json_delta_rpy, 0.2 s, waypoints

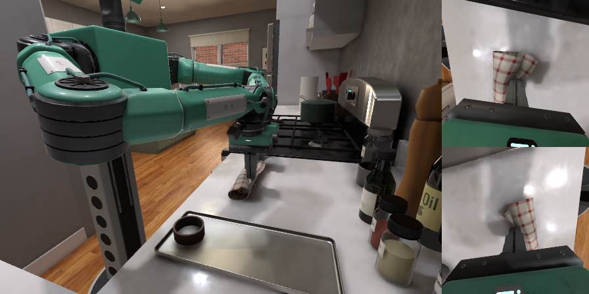R 555 -68 59, 2 2 -100, -100 -2 -2, 2. L 546 107 48, 2 1 -100, 100 2 2, 2. Base. Camera 704 -613 320, -38 87 -30, 92 39 -4

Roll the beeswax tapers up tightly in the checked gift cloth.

{"right": {"position": {"x": -13.2, "y": -0.2, "z": 11.2}, "rotation": {"roll": 0.3, "pitch": -3.5, "yaw": 0.0}, "grip": 0.03}, "left": {"position": {"x": -13.2, "y": -0.2, "z": 12.1}, "rotation": {"roll": 0.3, "pitch": -3.5, "yaw": 0.0}, "grip": 0.03}, "base": {"forward": -0.1, "left": 0.2, "turn_left": 0.0}}
